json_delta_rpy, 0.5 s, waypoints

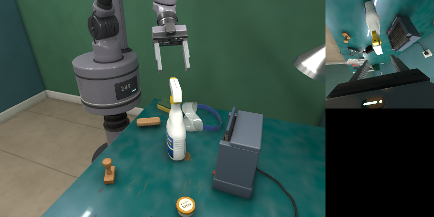R 589 -134 314, 58 -51 -64, 66 75 1, 75. Camera 1018 -638 556, -60 62 -51, 74 68 -4

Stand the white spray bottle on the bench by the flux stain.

{"arm": {"position": {"x": -3.5, "y": 3.6, "z": 10.1}, "rotation": {"roll": 0.0, "pitch": 0.2, "yaw": -0.1}}}
